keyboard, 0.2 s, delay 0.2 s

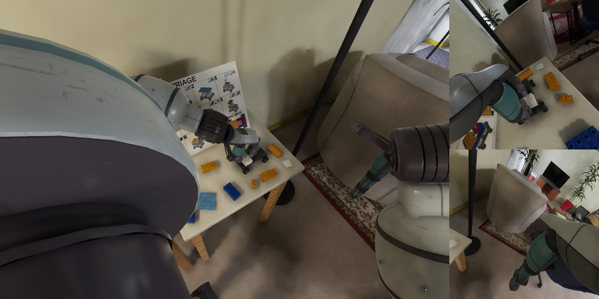R 380 454 245, 0 100 0, 85 0 52, 119, tips 21 -14 152, 30 130 154, 6 130 155. L 79 641 447, 3 100 2, -84 4 -55, 26, tips 22 -36 153, 29 -81 154, 6 -82 154. Base. Head 58 53. Camera 1454, 0 80 60, 100 0 0

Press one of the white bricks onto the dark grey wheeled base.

L> f1 w1 x15
